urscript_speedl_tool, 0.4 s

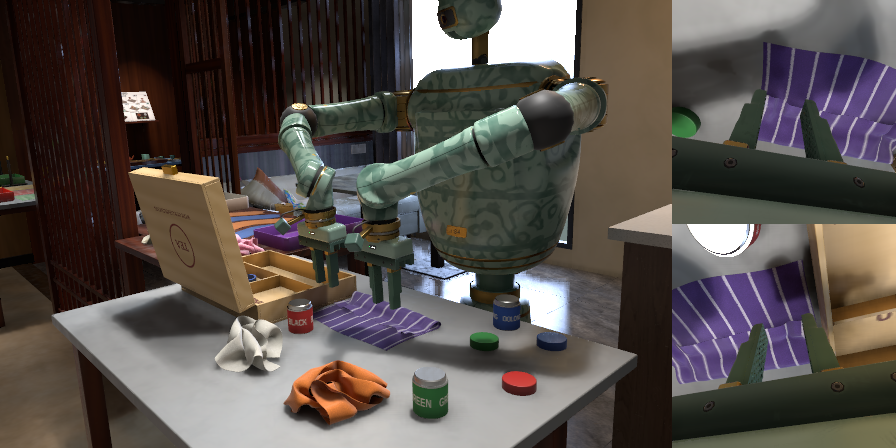R -36 358 1135, 6 100 4, -62 1 78, 35. L 77 356 989, 4 100 3, -62 0 79, 35. Base. Camera 437, -1 21 98, 100 5 0

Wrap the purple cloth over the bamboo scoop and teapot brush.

speedl(in_tool([0.015, 0.000, -0.008, -0.01, 0.11, 0.00]), a=5) # right
rq_move(167) # right
speedl(in_tool([0.016, -0.002, -0.006, 0.00, 0.11, 0.00]), a=5) # left
rq_move(173) # left
set_base([0.000, 0.000, 0.000])
